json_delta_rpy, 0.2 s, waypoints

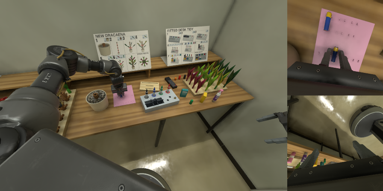R 559 -452 133, 0 42 -91, -100 0 0, 110. L 591 417 22, 21 15 -96, 58 -81 0, 27. Base. Head 22 47. Camera 124 29 630, 63 25 -73, 37 -93 0

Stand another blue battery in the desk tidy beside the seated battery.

{"right": {"position": {"x": 0.2, "y": 0.1, "z": -0.2}}, "left": {"position": {"x": 2.3, "y": 1.5, "z": -1.2}, "rotation": {"roll": -1.6, "pitch": 2.0, "yaw": 0.0}}, "base": {"forward": -0.3, "left": 0.0, "turn_left": 0.0}, "head": {"pan": 0.0, "tilt": -0.1}}
